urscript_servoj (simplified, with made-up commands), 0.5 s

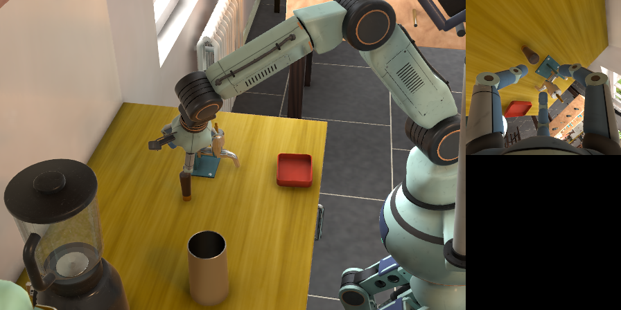R joints -29 22 85 -35 66 118, 524 153 1055, 26 -38 -89, 20 -88 44, 59, tips 0 -37 146, 32 18 146, -33 19 146. Torso joints 243. Base. Camera 170 1170 1906, 18 -76 -63, -97 -22 -1
servoj([-0.5011, 0.3857, 1.4786, -0.6135, 1.1591, 2.0568])
rq_move(150)
set_thumb([0.000, -0.037, 0.146])
set_index([0.032, 0.018, 0.146])
set_middle([-0.033, 0.019, 0.146])
set_torso([0.243])
set_base([0.000, 0.000, 0.0000])

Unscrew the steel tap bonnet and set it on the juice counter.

servoj([-0.2466, 0.2457, 1.5581, -0.3308, 1.1187, 2.3130])
rq_move(149)
set_thumb([0.000, -0.036, 0.146])
set_index([0.033, 0.018, 0.146])
set_base([0.000, 0.000, 0.0001])
